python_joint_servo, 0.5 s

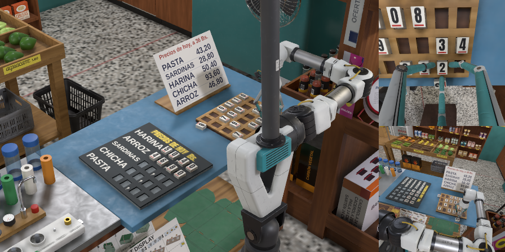R joints 80 91 -72 97 -90 90 -56, 434 -523 30, -1 0 -100, -47 -88 0, 42, tips 0 -27 199, 24 14 200, -24 14 199. Torso joints 255. Base. Camera -830 1106 1383, 60 -56 -57, -67 -74 1
arm.servo_j([1.395, 1.586, -1.265, 1.687, -1.571, 1.579, -0.984])
arm.gripper.move(0.042)
arm.move_thumb(0.000, -0.027, 0.199)
arm.move_index(0.024, 0.014, 0.200)
arm.move_middle(-0.024, 0.014, 0.199)
torso.move(0.255)
base.move(0.000, 0.000, 0.000)

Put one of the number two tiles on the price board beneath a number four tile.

arm.servo_j([1.392, 1.587, -1.267, 1.686, -1.572, 1.573, -0.984])
arm.gripper.move(0.027)
arm.move_thumb(0.000, -0.020, 0.199)
arm.move_index(0.017, 0.010, 0.200)
arm.move_middle(-0.017, 0.010, 0.199)
